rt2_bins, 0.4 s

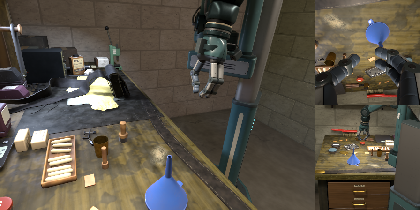R -28 525 260, 7 21 -98, -83 55 6, 20, tips 0 -18 121, 10 17 123, -10 17 123. Camera -163 969 414, 46 -79 -40, -85 -52 4

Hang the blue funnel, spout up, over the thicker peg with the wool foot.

0 134 170 103 135 118 178 193 128 128 128 128 128 128 128 128 128
